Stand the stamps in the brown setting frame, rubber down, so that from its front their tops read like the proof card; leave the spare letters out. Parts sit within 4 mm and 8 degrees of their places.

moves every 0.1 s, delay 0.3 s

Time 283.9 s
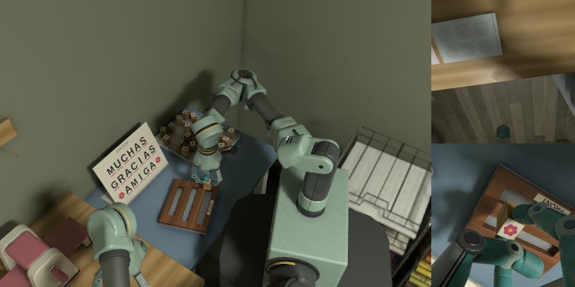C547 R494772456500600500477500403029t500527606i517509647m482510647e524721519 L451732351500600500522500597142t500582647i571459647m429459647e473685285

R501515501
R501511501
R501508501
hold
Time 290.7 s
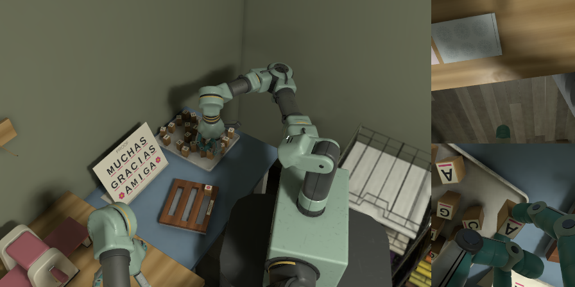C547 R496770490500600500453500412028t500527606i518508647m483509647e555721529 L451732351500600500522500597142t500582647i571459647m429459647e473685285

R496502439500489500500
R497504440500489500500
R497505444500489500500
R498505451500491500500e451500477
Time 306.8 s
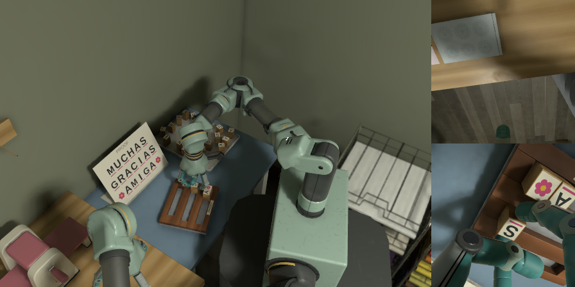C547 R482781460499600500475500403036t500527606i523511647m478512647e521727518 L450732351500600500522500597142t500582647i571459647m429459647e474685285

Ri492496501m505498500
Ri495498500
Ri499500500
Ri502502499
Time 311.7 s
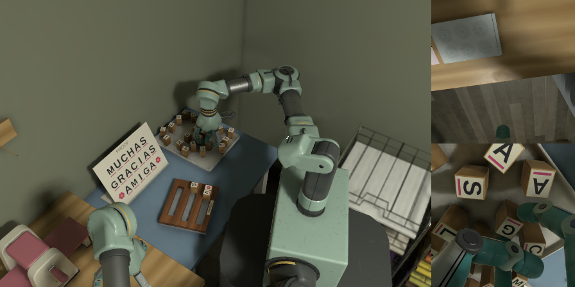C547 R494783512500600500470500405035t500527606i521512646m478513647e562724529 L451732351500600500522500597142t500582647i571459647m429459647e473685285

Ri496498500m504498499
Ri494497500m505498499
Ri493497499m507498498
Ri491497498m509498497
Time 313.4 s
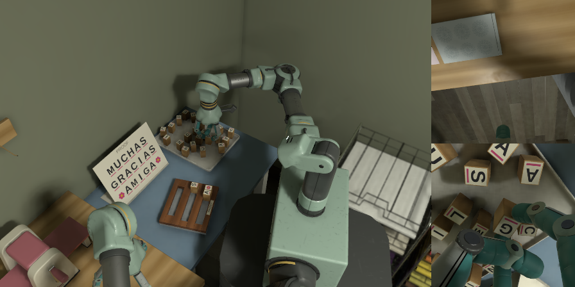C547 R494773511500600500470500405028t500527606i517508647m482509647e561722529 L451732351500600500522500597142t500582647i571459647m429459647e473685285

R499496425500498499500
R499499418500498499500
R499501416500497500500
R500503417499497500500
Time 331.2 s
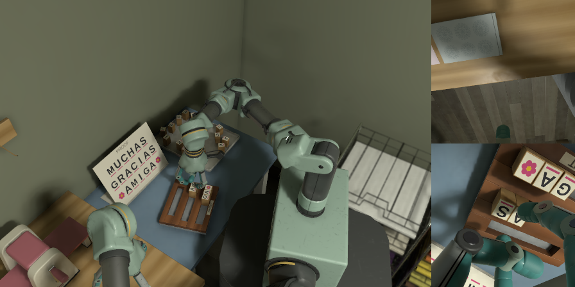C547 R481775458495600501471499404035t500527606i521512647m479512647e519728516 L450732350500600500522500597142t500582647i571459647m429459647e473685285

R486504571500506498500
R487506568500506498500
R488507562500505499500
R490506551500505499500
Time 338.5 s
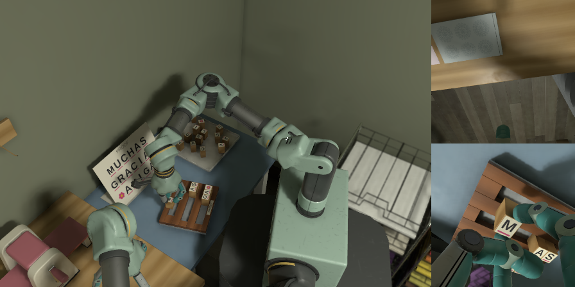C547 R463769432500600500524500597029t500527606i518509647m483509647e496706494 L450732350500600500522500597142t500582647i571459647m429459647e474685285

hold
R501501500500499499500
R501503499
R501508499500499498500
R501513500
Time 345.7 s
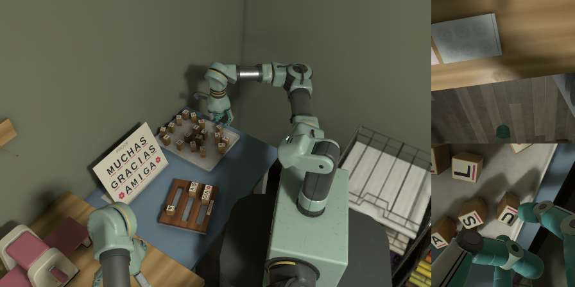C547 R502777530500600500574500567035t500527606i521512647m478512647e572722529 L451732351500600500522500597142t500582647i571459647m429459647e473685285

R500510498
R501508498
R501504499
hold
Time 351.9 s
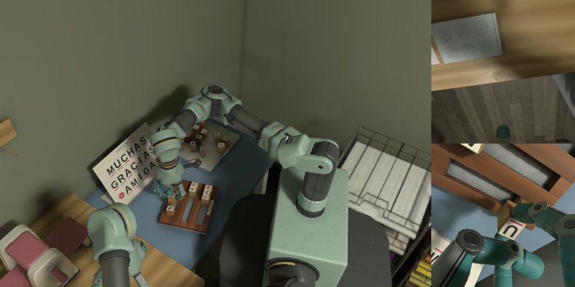C547 R465770441501600499477499403029t500527606i518509647m483509646e499723501 L450732350500600500522500597142t500582647i571459647m429459647e473685285

R501520499
R501516499
R501511498
R501508498i498501499m500501500
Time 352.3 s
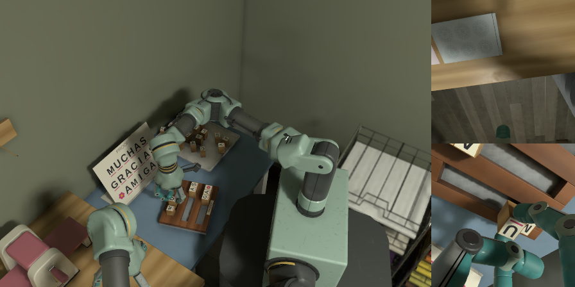C547 R465777441503600498477499403029t500527606i518509647m483509646e500727501 L450732350500600500522500597142t500582647i571459647m429459647e473685285

R501504499i496501499m500501501
Ri494501499m501501501
Ri492500498m504501500
Ri492499498m507500499
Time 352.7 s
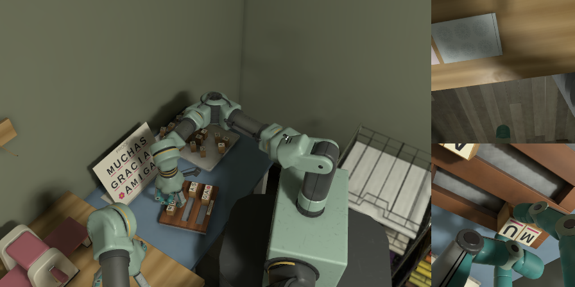C547 R465781440503600498477499403030t500527606i519510647m482510647e500730501 L450732350500600500522500597142t500582647i571459647m429459647e473685285

Ri492499497m509499497
hold
Ri505503500m499500500
Ri508505500
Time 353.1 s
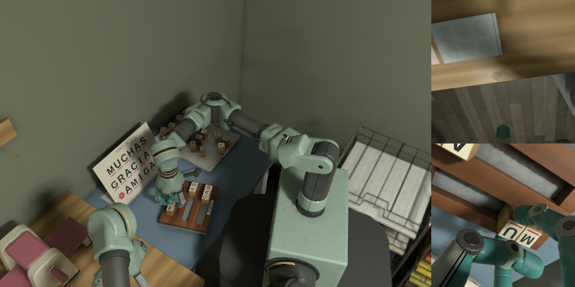C547 R465781440503600498477499403030t500527606i517510647m481511648e500731501 L450732350500600500522500597142t500582647i571459647m429459647e473685285

Ri510506499
Ri506504500
R501499500i500499500m499501499
Ri496497500
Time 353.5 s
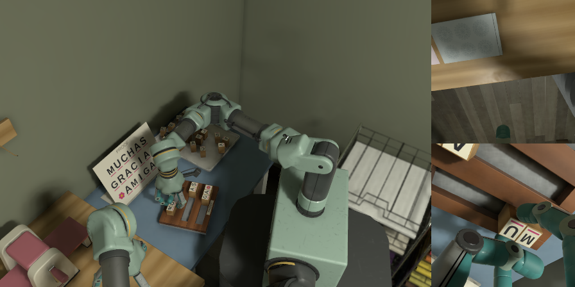C547 R465781440503600498477499403034t500527606i521513647m480511648e500731501 L450732350500600500522500597142t500582647i571459647m429459647e473685285

hold
Rm499501499
hold
hold
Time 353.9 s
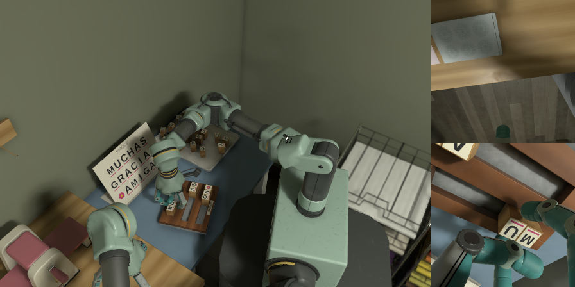C547 R465781440503600498477499403036t500527606i523514647m480511647e500731501 L450732350500600500522500597142t500582647i571459647m429459647e473685285

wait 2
R501493500
R501487501
R502480505499503501500
R503477513499507501500
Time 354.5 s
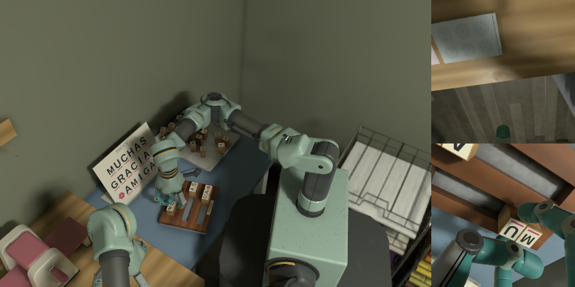C547 R465781440503600498477499403035t500527606i521513646m479512646e500731501 L450732350500600500522500597142t500582647i571459647m429459647e473685285

R504481527497514501500
R505487541496520502500
R504494556495528503500
R503497567495532504500
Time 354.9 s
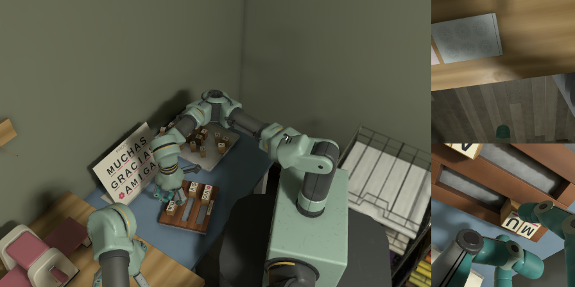C547 R465776442502600498474498403035t500527606i521513646m479512646e501728502 L450732350500600500522500597142t500582647i571459647m429459647e473685285

R500499573494536505500
R498500576495537505500
R495500577495538506500
R492500578496538507500
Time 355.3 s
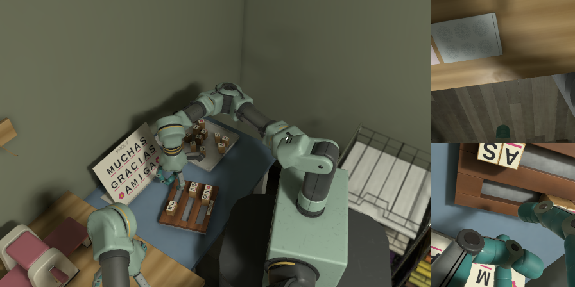C547 R466773457498600493449493414035t500527606i521513646m479512646e513729513 L450732351500600500522500597142t500582647i571459647m429459647e473685285

R489501579497538507500
R486502579498538507500
R483504577499537508500e521502507
R481506574499535508500
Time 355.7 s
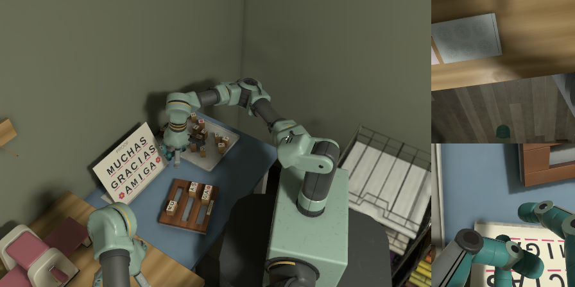C547 R464774482488599489419484443035t500527606i521513646m479512646e531732522 L451732351500600500522500597142t500582647i571459647m429459647e473685285

R480507568500532507500
R481507560501528506500
R483506546501522505500
R486505532501515504500
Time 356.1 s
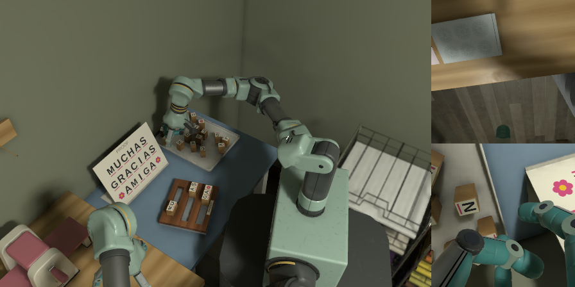C547 R458775508476597494405476482035t500527606i521513646m479512646e540733525 L451732351500600500522500597142t500582647i571459647m429459647e473685285

R492502518501509502500
hold
hold
R500498499
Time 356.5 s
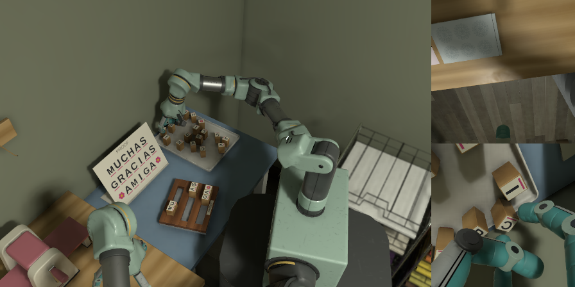C547 R452778526470595502405470508035t500527606i521513646m479512646e539734525 L450732351500600500522500597142t500582647i571459647m429459647e473685285

hold
hold
hold
hold
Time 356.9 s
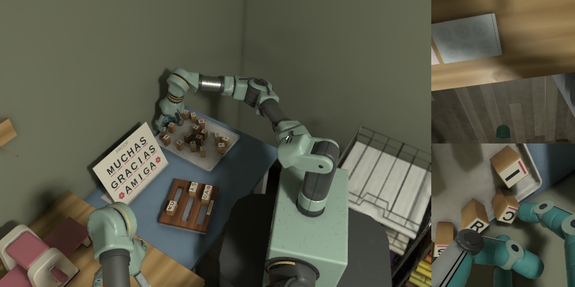C547 R451778528470595503405470511035t500527606i521513646m479512646e538734525 L451732351500600500522500597142t500582647i571459647m429459647e473685285

R500498498
hold
hold
R501498498
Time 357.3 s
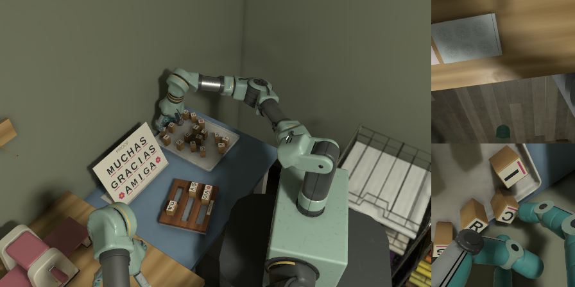C547 R451778528470595504405470511035t500527606i521513646m479512646e538735524 L451732351500600500522500597142t500582647i571459647m429459647e473685285

hold
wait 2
R501503499
R500508499500499500500
R500511499
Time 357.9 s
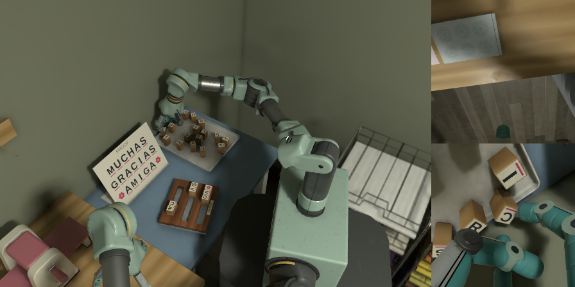C547 R451778527470595504405470511035t500527606i521513646m479512646e538734524 L451732351500600500522500597142t500582647i571459647m429459647e473685285

R500512499
R501510499
R501508499
R501504499
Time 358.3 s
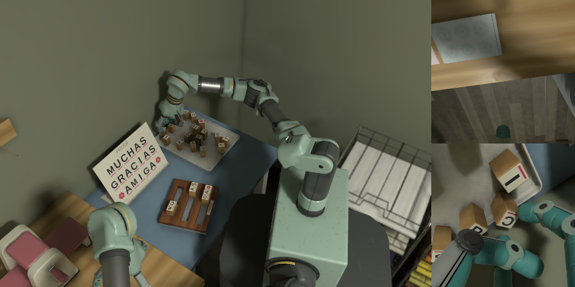C547 R451780527470595503405470511035t500527606i521513646m479512646e538736524 L451732351500600500522500597142t500582647i571459647m429459647e473685285

hold
hold
hold
Ri495497500m505498500
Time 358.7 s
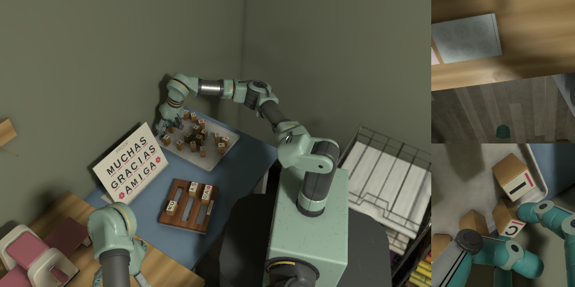C547 R450784527470595503405470510035t500527606i521513646m479512646e538737524 L451732351500600500522500597142t500582647i571459647m429459647e473685285

hold
hold
Ri496498500m504498500
Ri494497499m506497499
Ri492496499m507496499
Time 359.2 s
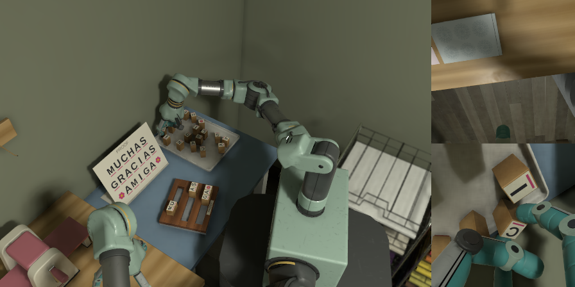C547 R451784527470595503405470510031t500527606i519511647m481511647e538737524 L451732351500600500522500597142t500582647i571459647m429459647e473685285

Ri491496497m509496497
Ri490497496m510497496
Ri489498495m511498495
hold
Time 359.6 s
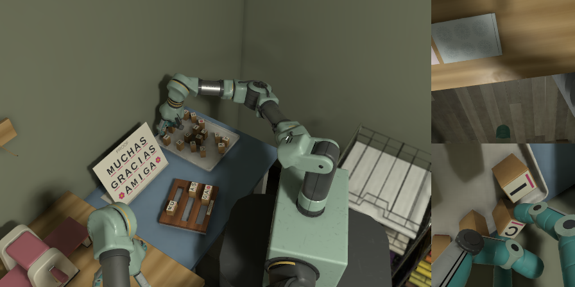C547 R450784527470595503405469510029t500527606i518509648m482509648e538737524 L451732351500600500522500597142t500582647i571459647m429459647e473685285

hold
hold
hold
R501492499
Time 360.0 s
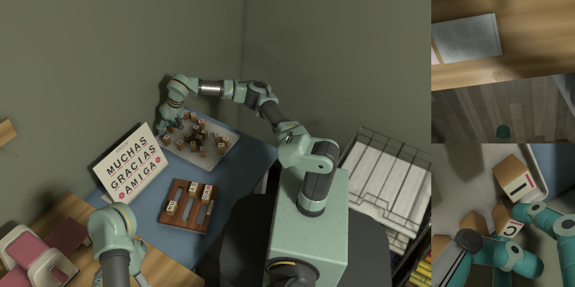C547 R451784527470595503405470510028t500527606i517508647m482508647e538737524 L450732351500600500522500597142t500582647i571459647m429459647e473685285

R501485499
R500472500
R501464499500499501500
R502460493500497501500
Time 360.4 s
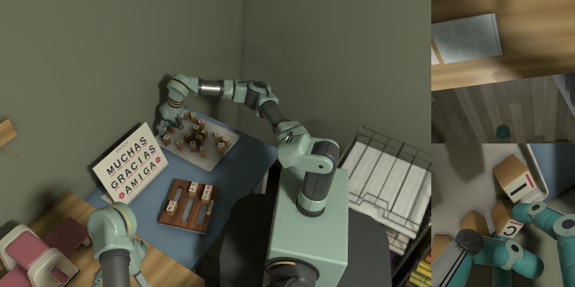C547 R451783527470595503405470510028t500527606i517508647m482508647e538737524 L451732351500600500522500597142t500582647i571459647m429459647e473685285

R504463485500493500500
R507472472500486500500
R510483459500479500500
R513492446500472500500
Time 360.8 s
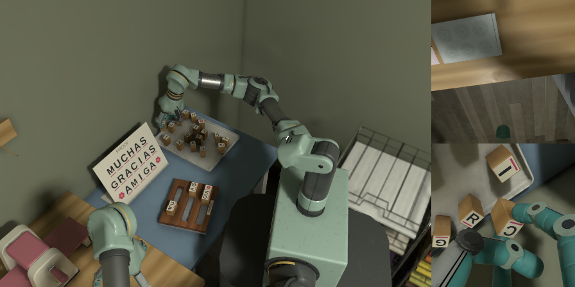C547 R451773526469595503405469509028t500527606i517508647m482508647e538733525 L451732351500600500522500597142t500582647i571459647m429459647e473685285

R515496437500467500500
R516498432500464500500
R516498429500463500500
R515499427500463500500
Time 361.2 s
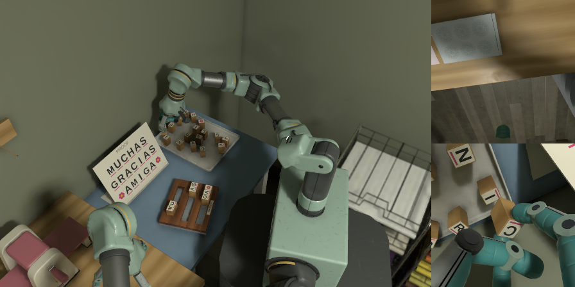C547 R454767513469595496406469486028t500527606i517508647m482508647e539730525 L451732351500600500522500597142t500582647i571459647m429459647e473685285

R515499427500463500500
R514500426499462500500
R514500427499462499500
R513502428499463499500
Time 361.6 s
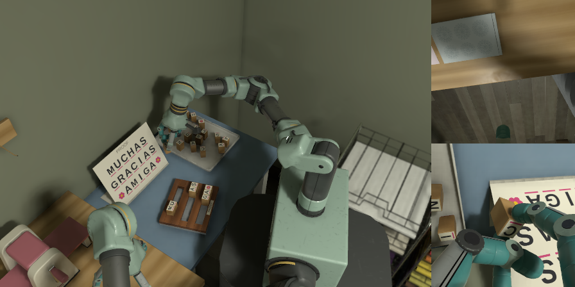C547 R458767490474595484420469449028t500527606i517508647m482508647e537731524 L451732351500600500522500597142t500582647i571459647m429459647e473685285

R513503432500466500500
R511504438500469500500
R510504445500473500500
R508504457499479500500
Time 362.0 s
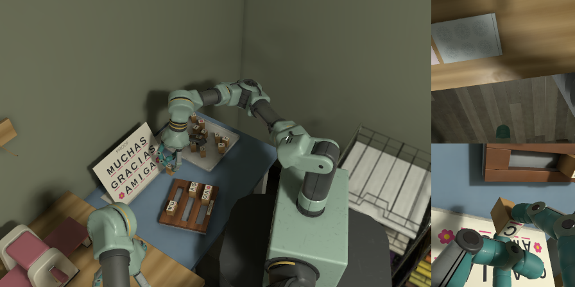C547 R463768466483595474447469421028t500527606i517508647m482508647e528732521 L450732351500600500522500597142t500582647i571459647m429459647e473685285

R506503470499485500500
R504502483499491500500
R502500492e494498496
hold
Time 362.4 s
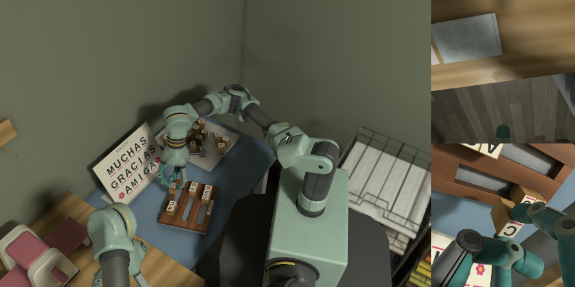C547 R466770449491595471473470409028t500527606i517508647m482508647e518734515 L450732351500600500522500597142t500582647i571459647m429459647e473685285

hold
hold
hold
hold
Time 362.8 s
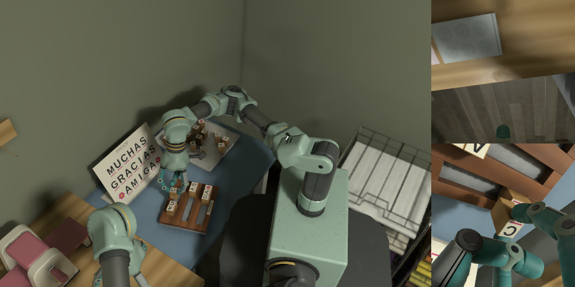C547 R466770446493595470478469407028t500527606i517508647m482508647e515734514 L450732351500600500522500597142t500582647i571459647m429459647e473685285

hold
R502499501
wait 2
R501499500
hold
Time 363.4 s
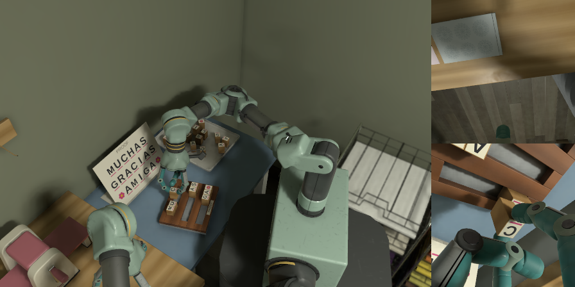C547 R466770446493595470478469408028t500527606i517508647m482508647e515733514 L450732351500600500522500597142t500582647i571459647m429459647e473685285

hold
R501500500501501500500
R501503500
R501508499501501500500
R501513499
R501518499
